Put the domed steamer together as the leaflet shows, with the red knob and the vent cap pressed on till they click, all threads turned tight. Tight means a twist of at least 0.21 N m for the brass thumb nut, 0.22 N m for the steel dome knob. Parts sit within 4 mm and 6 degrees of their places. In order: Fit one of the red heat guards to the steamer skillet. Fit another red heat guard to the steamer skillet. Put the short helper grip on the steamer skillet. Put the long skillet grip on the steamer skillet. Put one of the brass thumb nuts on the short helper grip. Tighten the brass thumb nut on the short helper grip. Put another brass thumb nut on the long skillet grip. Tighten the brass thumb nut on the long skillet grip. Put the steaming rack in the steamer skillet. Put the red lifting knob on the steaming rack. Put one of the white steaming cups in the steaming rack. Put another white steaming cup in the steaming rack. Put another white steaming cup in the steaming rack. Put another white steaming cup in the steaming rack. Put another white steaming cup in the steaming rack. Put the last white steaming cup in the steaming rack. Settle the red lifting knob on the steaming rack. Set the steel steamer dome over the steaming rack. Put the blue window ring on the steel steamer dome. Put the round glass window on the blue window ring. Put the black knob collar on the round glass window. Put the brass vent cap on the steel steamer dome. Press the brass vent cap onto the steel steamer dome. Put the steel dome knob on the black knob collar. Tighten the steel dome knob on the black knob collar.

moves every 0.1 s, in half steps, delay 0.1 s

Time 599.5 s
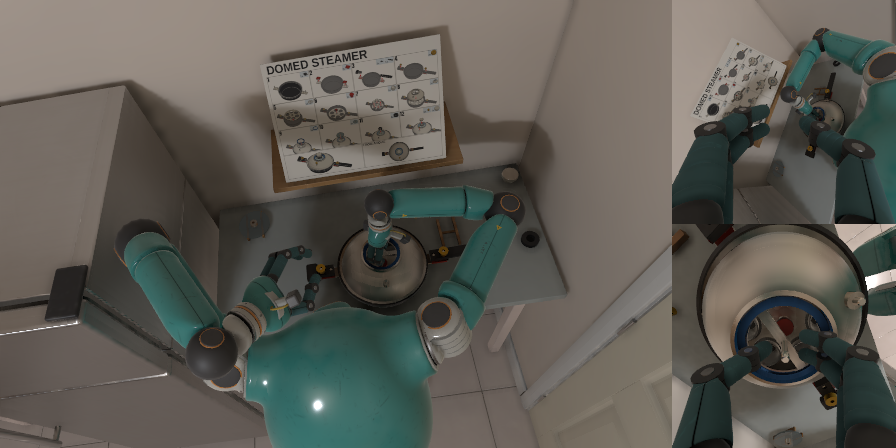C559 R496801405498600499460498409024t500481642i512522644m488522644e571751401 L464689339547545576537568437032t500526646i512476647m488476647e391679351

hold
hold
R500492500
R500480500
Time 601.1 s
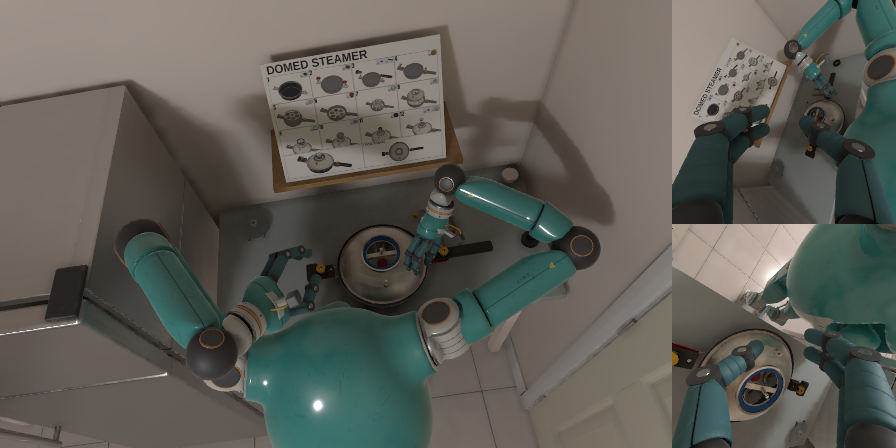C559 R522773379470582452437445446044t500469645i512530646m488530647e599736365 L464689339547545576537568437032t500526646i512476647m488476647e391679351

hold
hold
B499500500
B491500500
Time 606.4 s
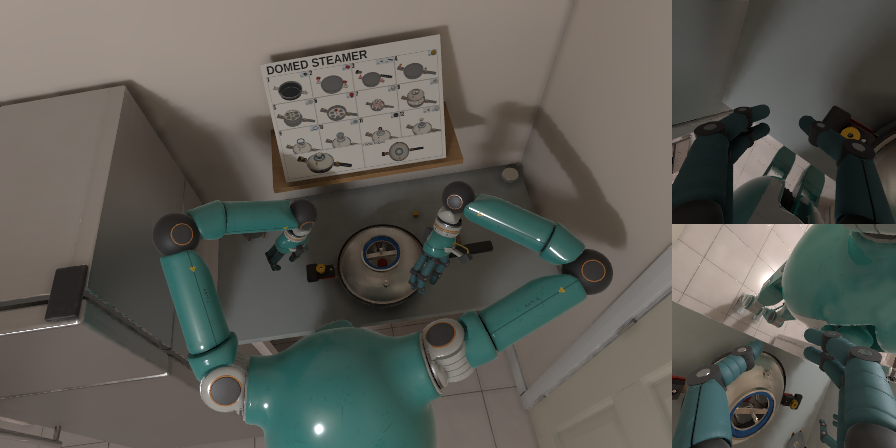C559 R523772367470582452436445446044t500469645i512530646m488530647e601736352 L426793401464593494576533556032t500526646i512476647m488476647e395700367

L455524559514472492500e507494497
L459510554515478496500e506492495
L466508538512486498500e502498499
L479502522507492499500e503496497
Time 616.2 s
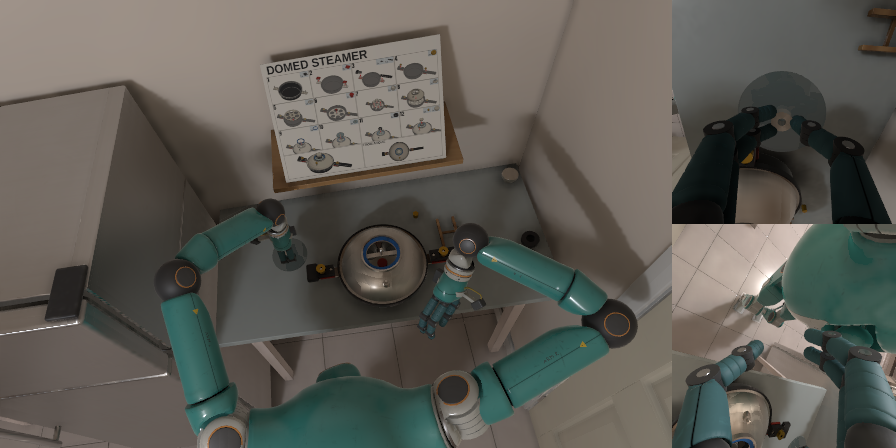C559 R526773340470582452436445446044t500469645i512530646m488530647e604736325 L435797406499600504487496599014t500515645i512484647m488485646e393714348

L574426461496516498500
L579434467496516498500
L591446476496516498500
L605460487496516498500
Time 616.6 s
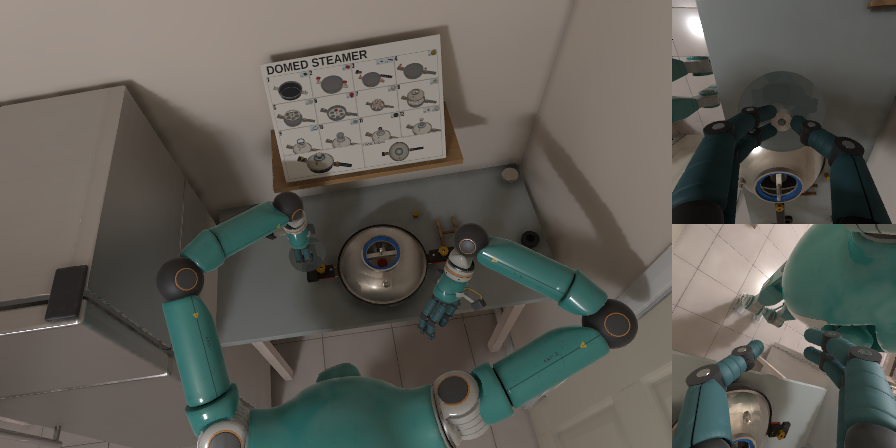C559 R526773339470582452436445446044t500469645i512530646m488530647e604736325 L450785400501600502498498600014t500515645i512484647m488485646e400707346

L613476497496514498500
L612492505497510500500e595516519
L607508515498508501500e603530520
L614518524498508501500e614554521
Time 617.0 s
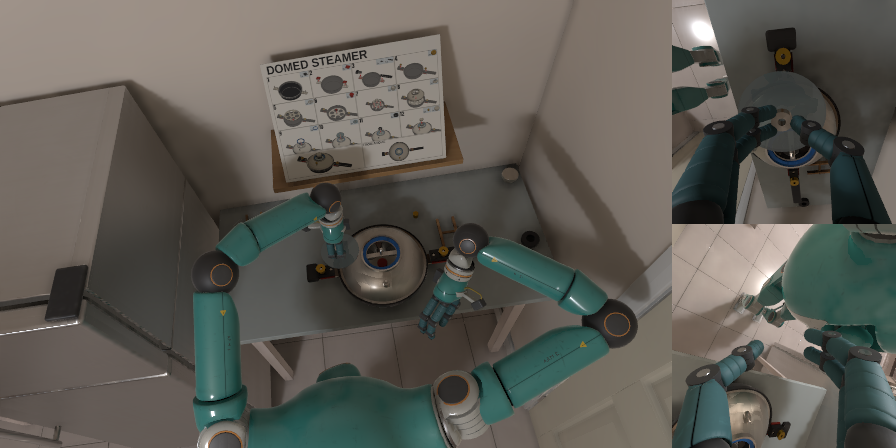C559 R526772339470582452436445446044t500469645i512530646m488530647e604736325 L477783401500600499508501600014t500515645i512484647m488485646e421712350

L611522526500506500500e617564514
L596528523500504500500
L574520522501504502500
L541510513
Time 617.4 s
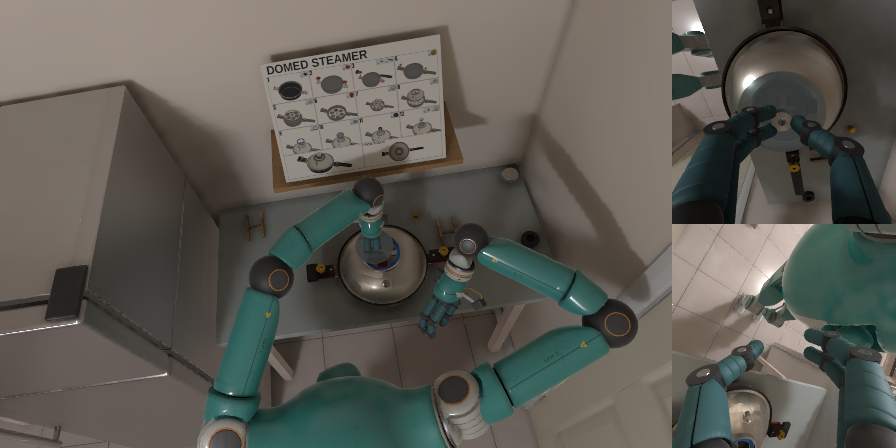C559 R526773340470582452436445446044t500469645i512530646m488530647e604736325 L497789405499600498511502599014t500515645i512484647m488485646e445727351

L514502504
hold
hold
hold
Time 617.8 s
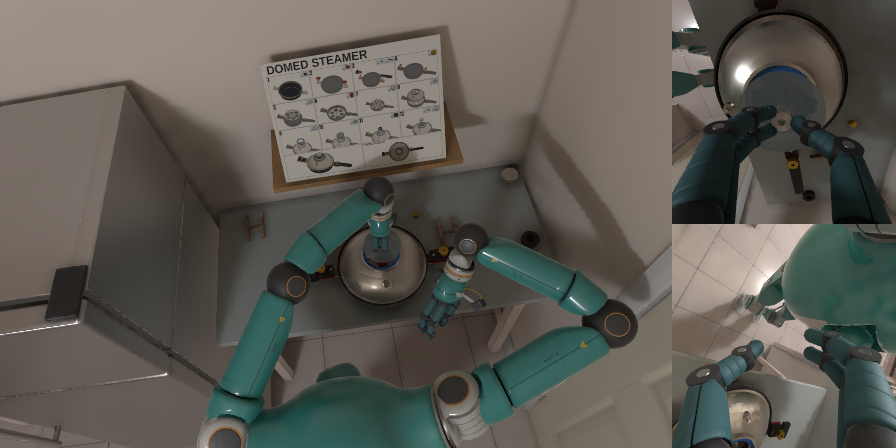C559 R526773339470582452436445446044t500469645i512530646m488530647e604736325 L497789405499600499511501599014t500515645i512484647m488485646e447729351

hold
L501498502
hold
hold
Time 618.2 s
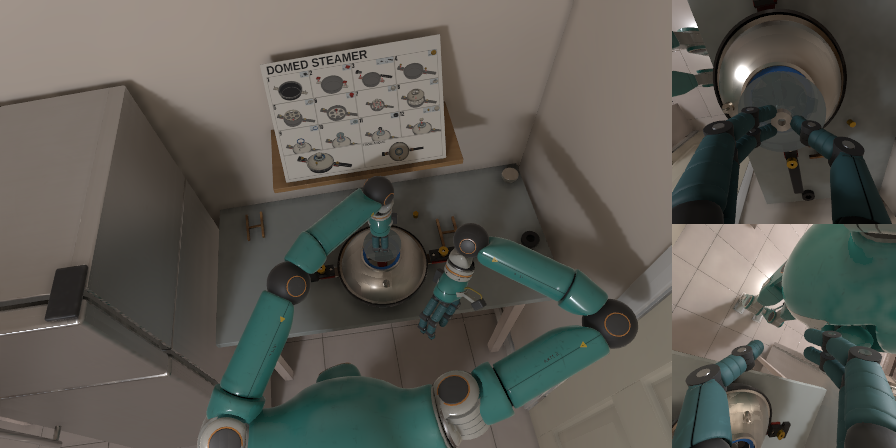C559 R526773339470582452436445446044t500469645i512530646m488530647e604736325 L497788406499600499511501599014t500515645i512484647m488485646e448729351

hold
L500502500
L497506497
L495508497498500501500
L495508497t500486494m500509497
L498510494498500501500
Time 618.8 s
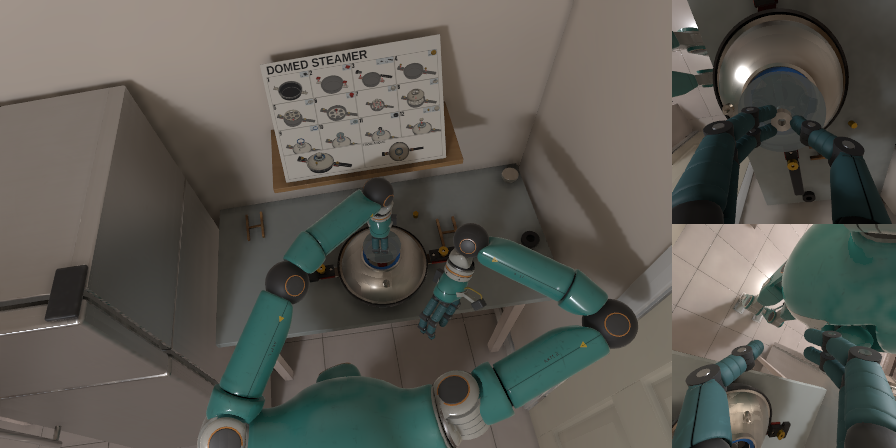C559 R526773339470582452436445446044t500469645i512530646m488530647e604736325 L497790405499600498511502599014t500515645i512484647m488485646e447729351

L497510497
L499510498
L500510500
L500510500
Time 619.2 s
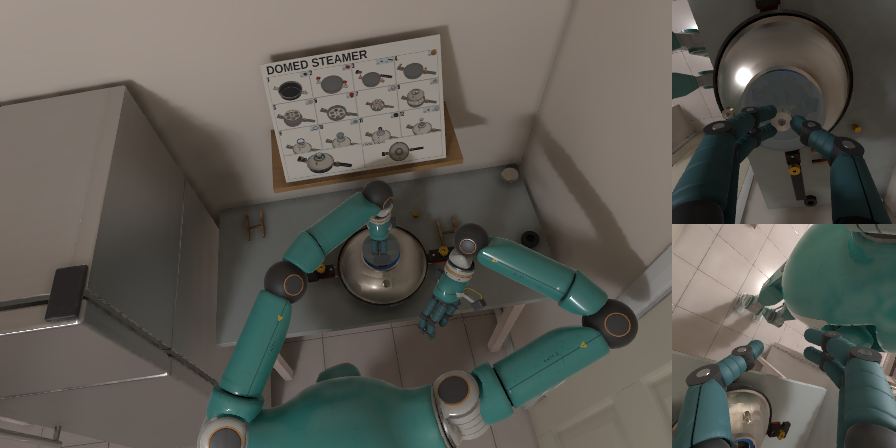C559 R526773339470582452436445446044t500469645i512530646m488530647e604736325 L496792404498600498511502599014t500515645i512484647m488485646e446729352

L500512500
L500510500
L500510500
L502510499
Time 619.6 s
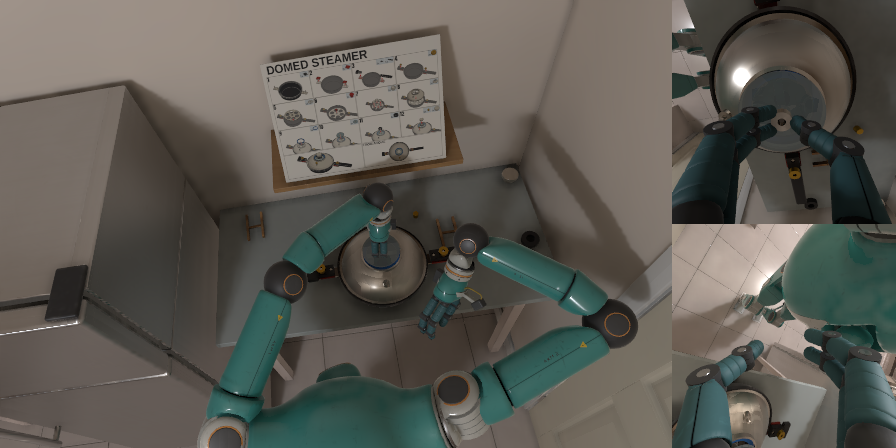C559 R526773339470582452436445446044t500469645i512530646m488530647e604736325 L496795405498600498511502599014t500515645i512484647m488485646e446730352

L502512499
L500512500
L500510500
L500510500
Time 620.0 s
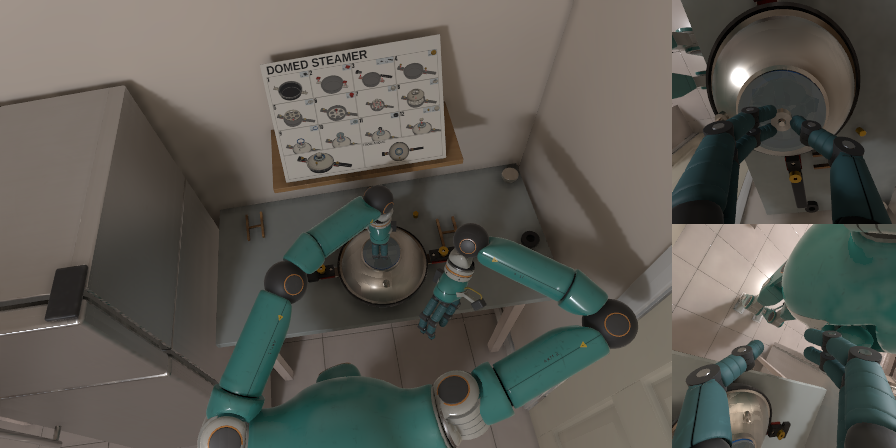C559 R526773339470582452436445446044t500469645i512530646m488530647e604736325 L496797405499600498511502599014t500515645i512484647m488485646e446731352

L500510500
L500510500
L500500500
hold
